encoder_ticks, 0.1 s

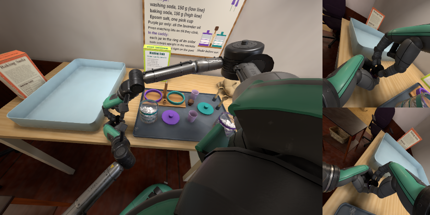R joints 99 64 -108 120 71 -40 19, 458 -139 73, -1 -1 -100, 71 70 -1, 19, tips 17 28 124, 23 61 124, 6 62 124, -10 43 56, -22 42 51. L joints 36 9 -79 96 -39 -70 156, 470 -153 29, 59 -70 -40, -76 -65 1, 0, tips 9 -34 122, 19 -48 120, 6 -46 60, -10 -43 55, -22 -42 50. Torso joints 243. Base. Head -42 42. Camera 115 -56 494, 46 -50 -73, -66 -74 8
3177,2775,814,3415,2853,1592,2264,19,17,28,124,23,61,124,6,62,124,-10,43,56,-22,42,51,2455,2154,1155,3137,1606,1252,3821,0,9,-34,122,19,-48,120,6,-46,60,-10,-43,55,-22,-42,50,243,0,0,2048,1570,2527

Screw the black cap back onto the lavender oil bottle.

3177,2773,815,3411,2855,1594,2262,4,16,37,122,24,61,124,6,62,124,-11,43,56,-22,42,51,2454,2151,1150,3131,1598,1254,3828,0,6,-59,112,22,-27,106,6,-45,63,-10,-42,56,-22,-42,51,243,0,0,2048,1571,2527
